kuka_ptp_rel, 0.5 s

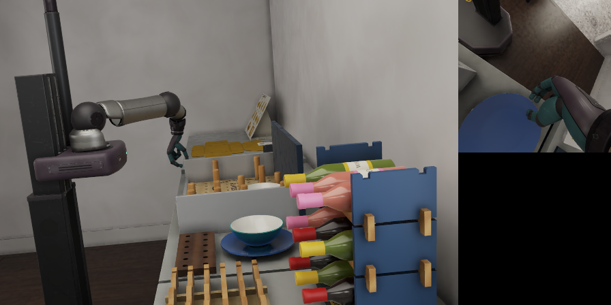R joints -45 89 73 45 -70 79 -93, 324 576 89, 50 0 -87, -87 -1 -50, 22, tips 15 28 124, 24 65 125, 6 65 125, -10 40 66, -21 39 59. Torso joints 735. Base. Camera 497 -1664 556, 2 98 -19, 100 -4 -8

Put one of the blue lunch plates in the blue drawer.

PTP_REL {A1 -1.01, A2 2.26, A3 -0.79, A4 -1.91, A5 -0.52, A6 -1.53, A7 -1.42}
GRIP(22.1)
